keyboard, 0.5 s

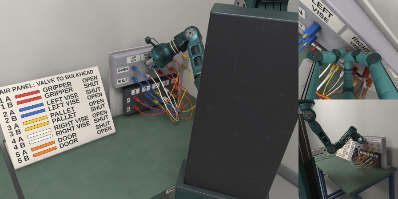R 24 467 1138, -49 62 61, 69 -15 71, 1, tips 0 -12 150, -1 -1 145, -11 6 151. Base. Camera 739, 2 50 86, 100 -5 0

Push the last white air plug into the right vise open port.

> d2 r4 s1 z17
